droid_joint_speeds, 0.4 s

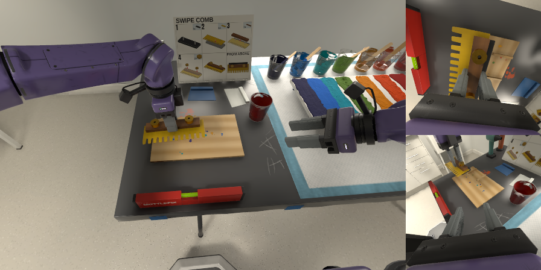R joints 64 110 118 134 125 51 -66, 409 -258 180, 41 71 -57, 87 -50 0, 46. L joints 121 21 61 90 97 86 122, 516 48 129, 0 -7 -100, 100 0 0, 27. Torso joints 616. Base. Head -5 52. Camera 125 -9 565, 61 -5 -79, -9 -100 0

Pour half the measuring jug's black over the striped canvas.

[0.00, 0.01, -0.01, -0.01, 0.01, 0.00, -0.02, 0.51, 0.04, 1.08, 0.13, 0.51, 0.27, -0.18, -0.40, 1.00, 0.000, 0.000, 0.000, 0.000, 0.00, 0.00]
